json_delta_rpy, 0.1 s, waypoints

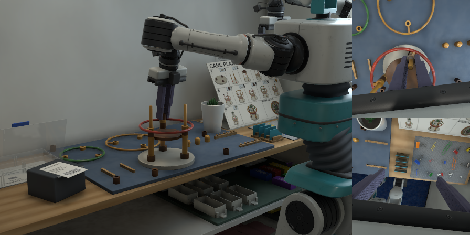R 435 -220 304, 0 0 -100, 0 -100 0, 128. L 468 295 155, 17 1 -99, 5 -100 0, 18. Base. Camera -804 1261 552, 75 -61 -25, -63 -78 0

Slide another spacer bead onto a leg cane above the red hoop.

{"right": {"position": {"x": 0.0, "y": 0.2, "z": -0.2}}, "left": {"position": {"x": 0.2, "y": 0.2, "z": -0.1}, "rotation": {"roll": 0.0, "pitch": 0.1, "yaw": 0.0}, "grip": 0.25}, "base": {"forward": -0.1, "left": 0.0, "turn_left": 0.0}}
